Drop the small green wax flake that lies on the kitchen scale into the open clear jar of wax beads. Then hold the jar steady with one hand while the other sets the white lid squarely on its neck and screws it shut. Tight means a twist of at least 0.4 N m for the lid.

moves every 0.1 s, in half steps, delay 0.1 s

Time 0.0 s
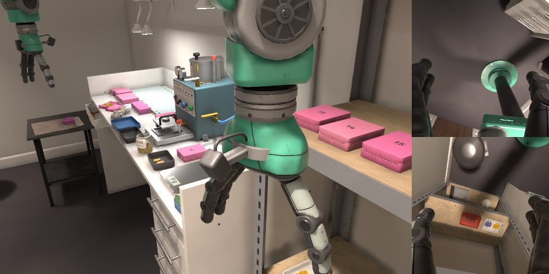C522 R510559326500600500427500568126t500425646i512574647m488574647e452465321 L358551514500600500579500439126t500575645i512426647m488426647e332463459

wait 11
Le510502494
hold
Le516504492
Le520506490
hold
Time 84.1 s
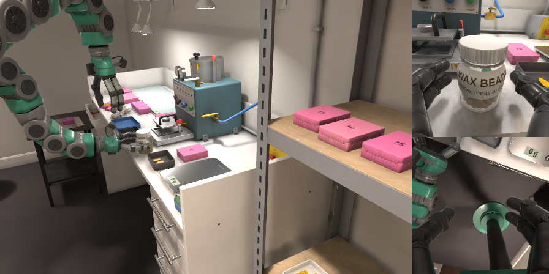C522 R419567490500600500574500432072t500455645i512544646m488544647e401493430 L430621540592514536536500407083t500551645i512450647m488451646e346553499

L417476469e435464498
L411466463
L422460469
L444462478
L469474488
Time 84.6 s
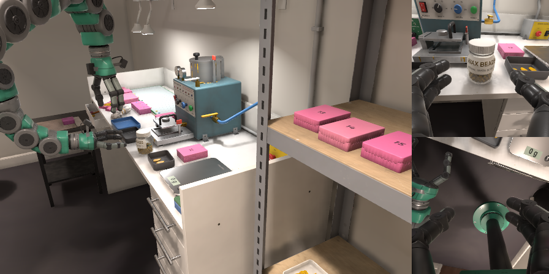C522 R419567490500600500574500432072t500455645i512544646m488544647e401494430 L410613532592514537537500407083t500551645i512450647m488451646e331544498

hold
hold
hold
hold
hold
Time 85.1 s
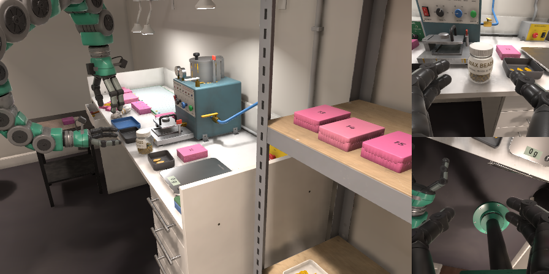C522 R419567491500600500574500432072t500455645i512544646m488544647e401493430 L407611531592514536536500407083t500551645i512450647m488451646e327540498

L499500498
hold
hold
hold
hold
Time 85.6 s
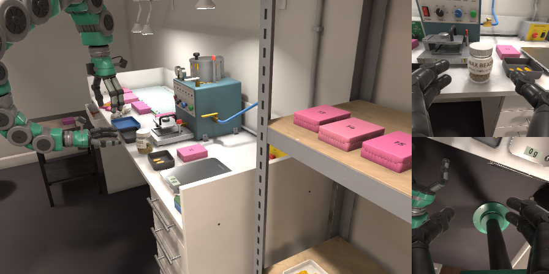C522 R419567490500600500574500432072t500455645i512544646m488544647e401493430 L407611531592514536536500407083t500551645i512450647m488451646e327540498

hold
hold
hold
hold
hold
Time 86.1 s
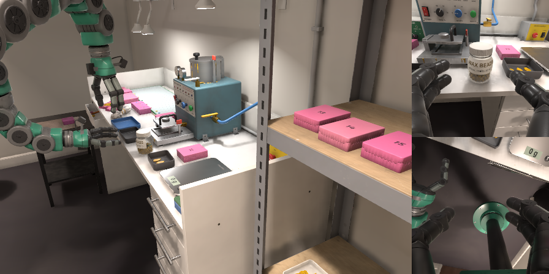C522 R419567490500600500574500432072t500455645i512544646m488544647e401493430 L407611531592514536536500407083t500551645i512450647m488451646e327540498

hold
hold
hold
hold
hold
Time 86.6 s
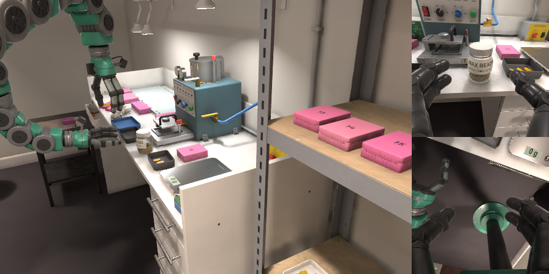C522 R419567490500600500574500432072t500455645i512544646m488544647e401493430 L407611531592514536536500407083t500551645i512450647m488451646e327540498

hold
hold
hold
hold
hold
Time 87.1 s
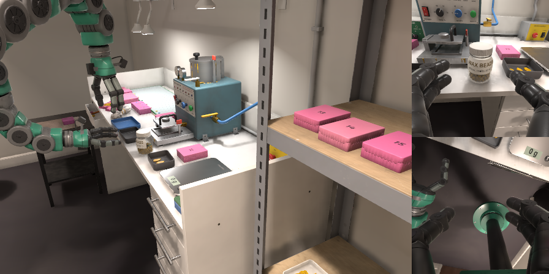C522 R419567490500600500574500432072t500455645i512544646m488544647e401493430 L407611531592514536536500407083t500551645i512450647m488451646e327540498

hold
hold
hold
hold
hold
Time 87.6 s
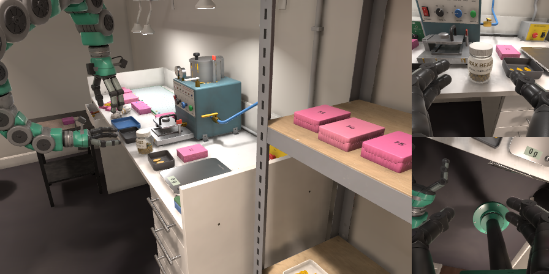C522 R419567490500600500574500432072t500455645i512544646m488544647e401493430 L407611531592514536536500407083t500551645i512450647m488451646e327540498

done
